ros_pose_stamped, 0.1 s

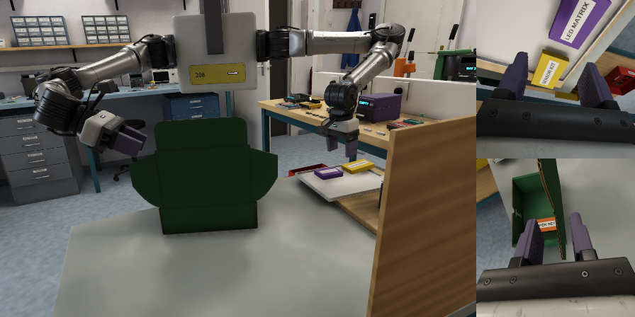R 611 -160 242, -4 86 -50, 100 4 -2, 36. L 346 393 112, -4 9 -100, -88 -48 -1, 65. Camera 1248 66 429, -94 -1 -34, 1 100 -5
right_pose: {position: {x: 0.6114, y: -0.1600, z: 0.2417}, orientation: {x: -0.605, y: -0.621, z: -0.339, w: 0.365}}
right_gripper: {position: 0.0359}
left_pose: {position: {x: 0.3461, y: 0.3934, z: 0.1125}, orientation: {x: -0.859, y: 0.510, z: 0.039, w: 0.030}}
left_gripper: {position: 0.0648}

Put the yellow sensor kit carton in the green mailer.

right_pose: {position: {x: 0.6115, y: -0.1603, z: 0.2420}, orientation: {x: -0.605, y: -0.621, z: -0.339, w: 0.365}}
left_pose: {position: {x: 0.3216, y: 0.4337, z: 0.1023}, orientation: {x: -0.810, y: 0.583, z: 0.045, w: 0.037}}
